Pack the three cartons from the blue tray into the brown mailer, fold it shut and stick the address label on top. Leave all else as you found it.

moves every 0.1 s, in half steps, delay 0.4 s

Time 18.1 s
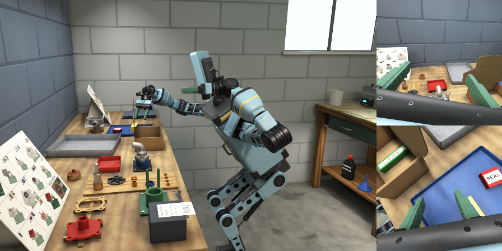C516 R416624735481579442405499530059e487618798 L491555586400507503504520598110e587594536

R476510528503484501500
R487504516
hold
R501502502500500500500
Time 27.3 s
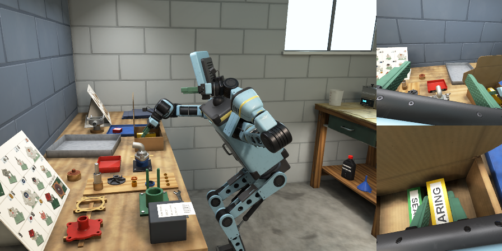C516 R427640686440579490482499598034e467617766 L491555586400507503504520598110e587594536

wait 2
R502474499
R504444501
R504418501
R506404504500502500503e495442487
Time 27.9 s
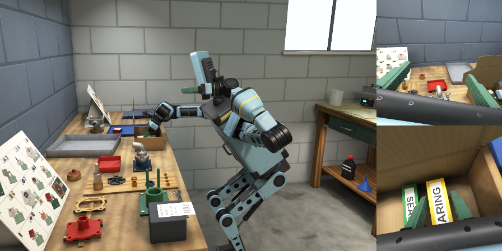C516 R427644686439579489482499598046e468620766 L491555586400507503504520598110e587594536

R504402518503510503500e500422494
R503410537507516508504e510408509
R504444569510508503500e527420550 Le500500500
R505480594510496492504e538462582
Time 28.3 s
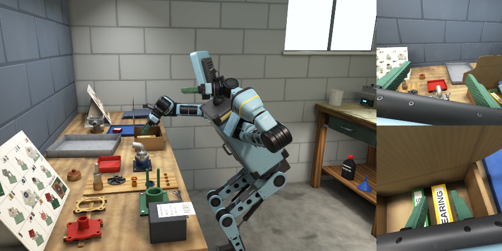C516 R428631686439579489482499598047e467615765 L491555586400507503504520598110e587594536

R497510603506488487500e543504593
R488524600502486487505
R473528595498498490500
R459528592493512494504
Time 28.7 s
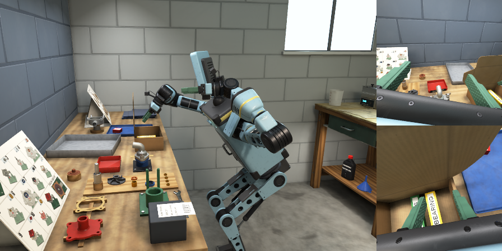C516 R429615697437578498488493599057e470597769 L491555586400507503504520598110e587594536

R447528581491524499500
R437528572490532502504
R424526560489532506500
R410524552493530511505e497508497
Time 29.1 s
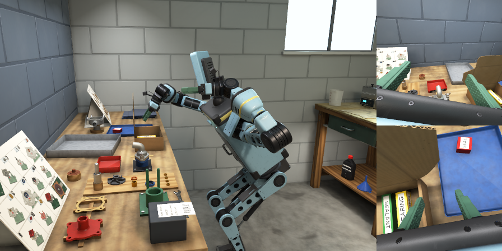C516 R425620718445583496484494598066e479601788 L491555586400507503504520598110e587594536

R400520536499522515500
R394514520503514520504
R394512507506508521500
R399508499508504521500
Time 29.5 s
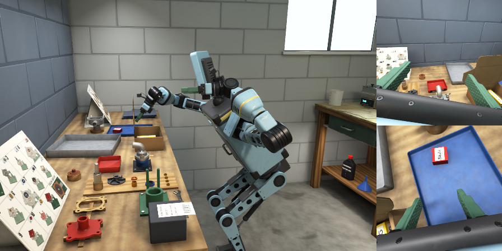C516 R410626733442582501506502600075e483606793 L491555586400507503504520598110e587594536

R423504494507500519500
R448502491505498513500
R475500494503498508500
R492500496
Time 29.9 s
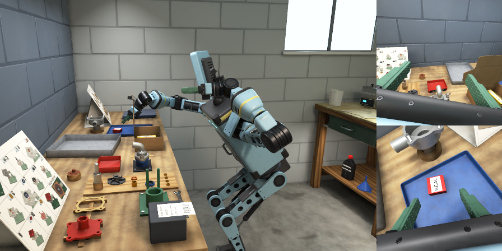C516 R388629738433573509515501599079e478608787 L491555586400507503504520598110e587594536

hold
hold
R494518500500502500500
R485540501500504500500
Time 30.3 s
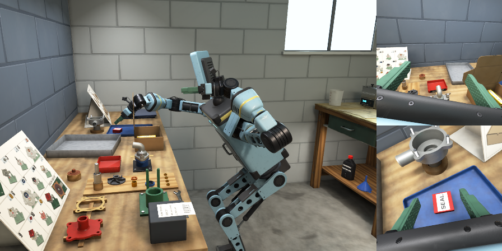C516 R378630737427568511515500599079e474609781 L491555586400507503504520598110e587594536

R485552501
R492554501e500518500
R496544501e501512502
R498534501
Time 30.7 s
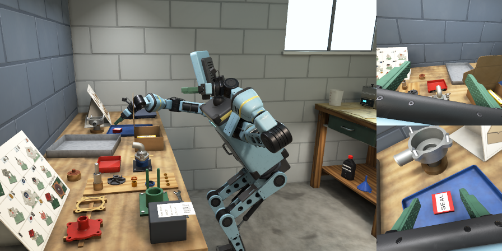C516 R377632737427568512516500599079e474610781 L491555586400507503504520598110e587594536

R500518500
hold
hold
R500500500500502500468
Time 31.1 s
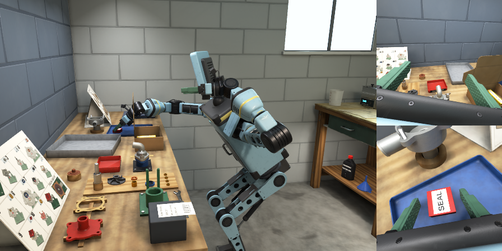C516 R375643737427567512516500599079e474614780 L491555586400507503504520598110e587594536

hold
hold
hold
hold
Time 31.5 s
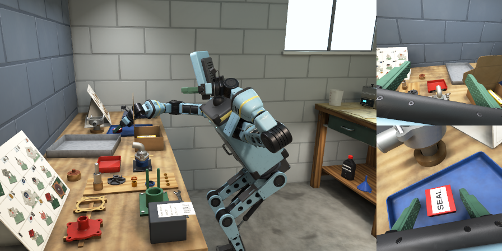C516 R375644737427567512516500599079e474615781 L491555586400507503504520598110e587594536

hold
R500496500500498500497
R500482500
R500466500
R500450500
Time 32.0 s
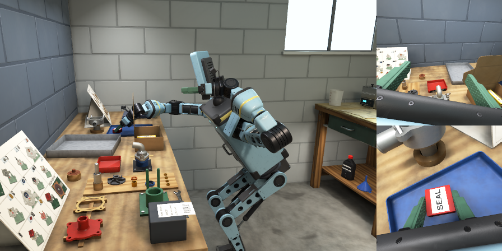C516 R375644737427567513517500599049e474615780 L491555586400507503504520598110e587594536

R500442500
R500442500
R499454498
R499472498
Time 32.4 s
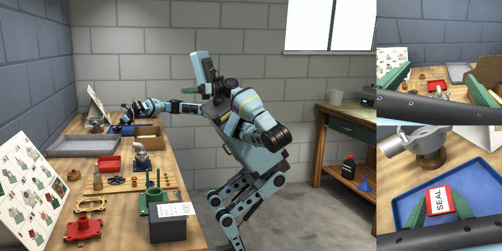C516 R375639737427567512516500599049e474613780 L491555586400507503504520598110e587594536

hold
hold
hold
R525494499499492503500 L494512485500506500497
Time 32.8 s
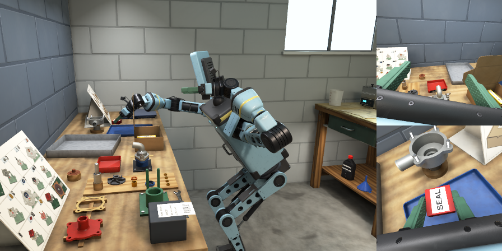C516 R375628737427568512516500599049e473609779 L491555586400507503504520598110e587594536

R552490496499482503500 L491524469503514501492
R574484492497472503500 L486536456504522501500
R587482487497466503500e555500576 L481544449503526501495
R592482483497464503500e558494570 L480552452503528501500
R594484476495462504500 L480554458502530499494
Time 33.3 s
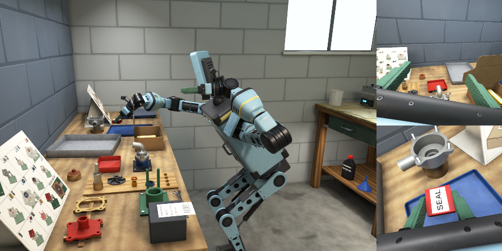C516 R377627737427567510514500599049e474608781 L490556585400507504506520598107e586597535

R593484470495462504500 L479554467502530499500
R592486466497462503500 L479556478500530500494
R590486456497462503500 L479560489497530499500
R589488446496462501500 L479560501497528497494
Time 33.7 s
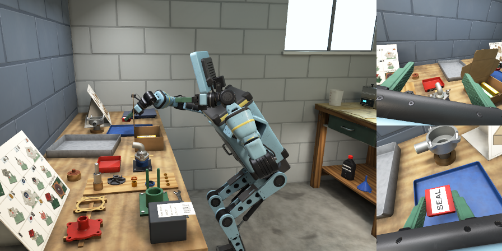C516 R395624734424565492491502600049e485608796 L487566576403506523524517596097e575625534

R584492433498462501500 L478562516495528498500
R577494425499462503500e503492501 L479564529495530498494
R568500418499460503500 L478564540493528498500
R557502417499462503500 L479562553492526496495
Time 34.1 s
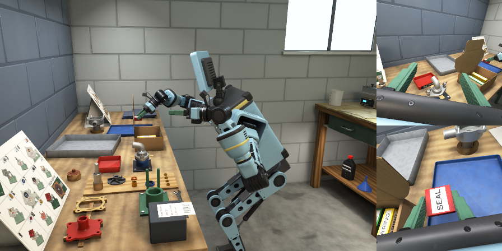C516 R415621727428562470464503593049e495609806 L482578571411507545546517587085e569641538

R546508417501462502500 L478560561490526495500
R534512419503462501500 L475554565490526495494
R522516422503462503500 L468548563487524494500
R515518424503464503500e460504459 L463540562486524490494e446488503
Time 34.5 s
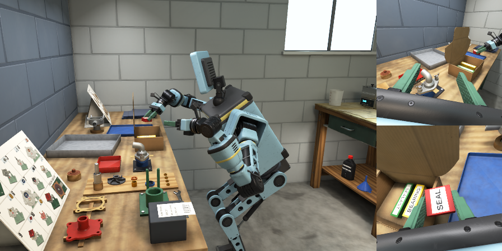C516 R431620711438560450439503579049e496608807 L477592577423510563564519575073e565649542

R507520427505464502500e459502458 L457528558485522488500
R501520427506464504500 L451518552483520487494
R500520430506464504500 L446508545482520485500
R499514434505464502500 L442498540482518485495
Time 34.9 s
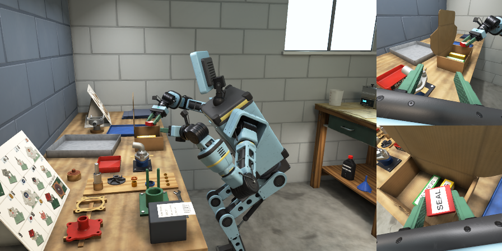C516 R439622694454561436419500559049e489610800 L472605591437519576578521559062e559651544

R501506438505464502500 L438488533481514483500
R502498442507464502500 L436480530480512482495
R505486449508464499500 L437474525479510482500
R507478455509464497500 L436470523479510484495
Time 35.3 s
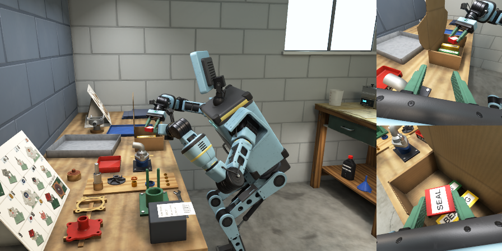C516 R440627678471563428406496535049e479611789 L461609602453534581588520542050e541644545

R509476461509466497500 L436468523479510484500
R508486465509468497500 L434468524479510482496
R505528473508476497500 L437472525479510482500
R503574480504488499500e494530479 L444480527482508485500
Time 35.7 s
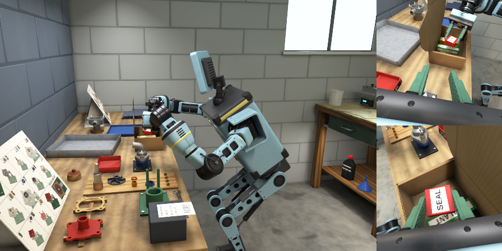C516 R441626665491567426400495507049e471612775 L448606609467552579594513531040e520631553

R502588489502496499500e499534496 L459498528488504491500
R502576495 L477512525494502496500
R501558497 L491514512
R499540498500500500513 L498502505
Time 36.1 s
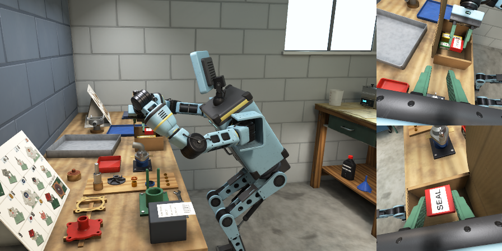C516 R442626657510572431401498484049e466611762 L434599614482567572598504521031e503611567

R500522500
hold
hold
hold
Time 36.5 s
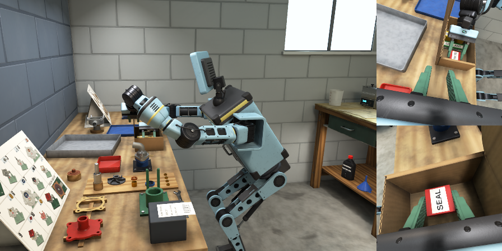C516 R443642655512573432402499482049e466618762 L428600619487573568598500518031e498605576

hold
R501472502
R499440503
R499412504
R499400509500500500497
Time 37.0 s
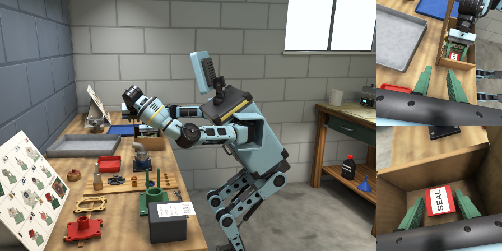C516 R443645655512573432402499481062e467620762 L428600619487572568598501519031e498605576

R498398524498506505500
R497406544499510509496
R497416567503508509500e520448548
R495428580509502507495
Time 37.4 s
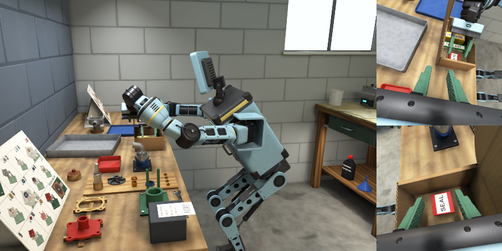C516 R443631656512573432402499482060e466614762 L428600619487572568598501519031e498605576

R492434588512496504500
R488438590515492501495
R484440591517492500500
R475444590517492500496
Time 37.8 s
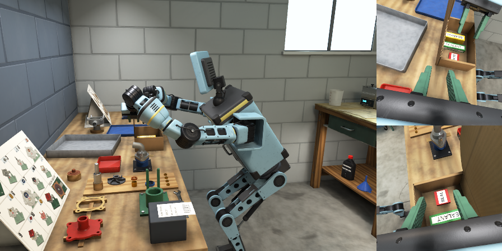C516 R442611668504574433401493487050e468603768 L428600619487572568598500519031e498605576

R462450588515494501500
R449456587512496504495
R437466583510500505500
R426476576512502504495
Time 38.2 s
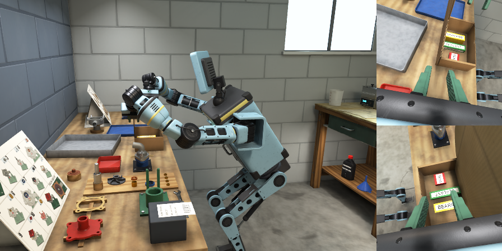C516 R439598687506581442402494481041e472595774 L428600619487572568598500519031e498605576

R424490560511502500500
R427500544509504497500
R437512532507504495500
R456528514505502496500
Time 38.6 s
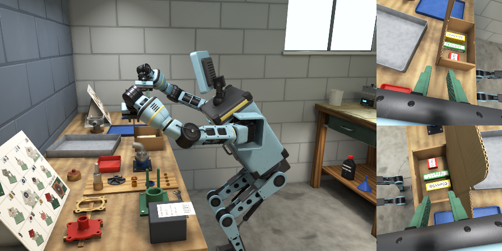C516 R428588706505586449402494479031e473589773 L428600619487572568598501519031e498605576

R474534499504502499500
R488522496
hold
hold
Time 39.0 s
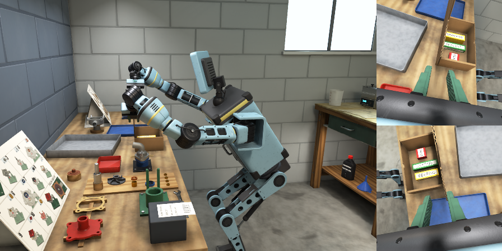C516 R414589715507588453402498481031e472583763 L428600619487572568598501519031e498605576

hold
R501516491501500497495 L497514516500500500497
R502530482501500497488 L496530531498500501500
R501540478500500500500 L494542541498500501493
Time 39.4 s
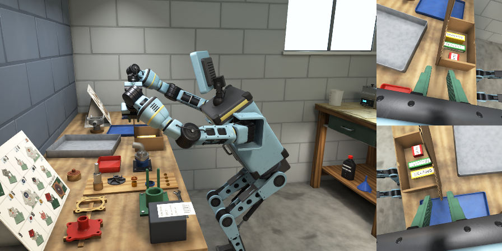C516 R412592715507589454402498481031e470584761 L428600619487572568598501519031e498605576

R503540480498500501493 L492546543500498500484
R505540479 L492544541
R504534482500500500500 L492538537500500500500
R502520489 L496522523
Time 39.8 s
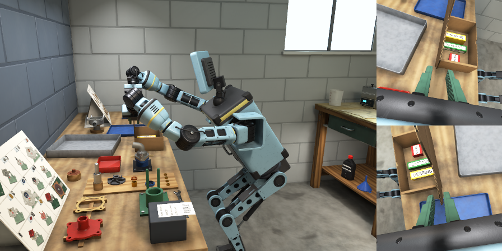C516 R412597712508589455402499481019e470586761 L428604623486573567598501519022e498607576

hold
hold
R500498500500500500488 L499500498500500500488
hold
